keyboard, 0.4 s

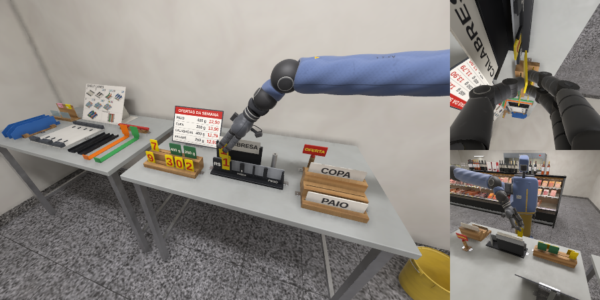R -5 373 639, -52 81 26, -32 10 -94, 0, tips 0 -11 175, 15 11 178, -15 10 178. Base. Head 2 32. Camera 1413, 0 53 85, 100 0 0

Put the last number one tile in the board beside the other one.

> d48 f17 w1 k1 q1
